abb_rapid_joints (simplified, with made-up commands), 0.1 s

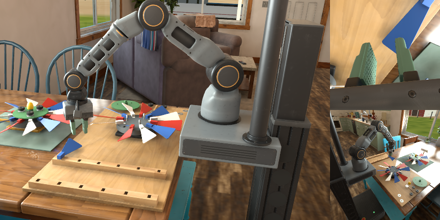R joints -14 47 90 1 43 68, 554 125 872, -1 1 -100, 82 57 0, 30. Torso joints 530. Base. Camera 78 1111 1353, 15 -92 -35, -98 -18 4
MoveAbsJ [-13.8,47.2,89.6,1.2,43.4,68.0], v10, fine, tool0;
g_MoveTo 29.7;
Set_torso [530.0];
Set_base [0.0,0.0,0.0];

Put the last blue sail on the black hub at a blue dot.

MoveAbsJ [-18.7,53.3,78.8,2.2,47.1,95.2], v500, fine, tool0;
